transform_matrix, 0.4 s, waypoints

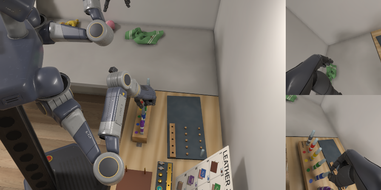R 414 -201 178, 0 0 -100, 99 16 0, 0, tips 15 36 124, 16 57 126, 6 44 74, -10 40 66, -21 39 60. L 478 262 381, 0 0 -100, -100 0 0, 96, tips 15 12 123, 21 -106 124, 4 -106 125, -13 -107 122, -28 -104 102. Base. Camera 97 -908 1041, 28 63 -72, 91 -40 0
right matrix: -0.159 0.987 -0.005 0.414 0.987 0.159 0.001 -0.201 0.001 -0.005 -1.000 0.178; gripper: 0.000; thumb: 0.015 0.036 0.124; index: 0.016 0.057 0.126; middle: 0.006 0.044 0.074; ring: -0.010 0.040 0.066; little: -0.021 0.039 0.060
left matrix: 0.000 -1.000 0.000 0.478 -1.000 0.000 0.001 0.262 -0.001 0.000 -1.000 0.381; gripper: 0.096; thumb: 0.015 0.012 0.123; index: 0.021 -0.106 0.124; middle: 0.004 -0.106 0.125; ring: -0.013 -0.107 0.122; little: -0.028 -0.104 0.102
base: 0.000 0.000 0.000

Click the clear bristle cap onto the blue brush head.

right matrix: -0.162 0.987 -0.006 0.414 0.987 0.162 0.003 -0.201 0.003 -0.006 -1.000 0.172; thumb: 0.015 0.042 0.124; index: 0.016 0.051 0.126
left matrix: -0.001 -1.000 -0.002 0.477 -1.000 0.001 0.001 0.263 -0.001 0.002 -1.000 0.381
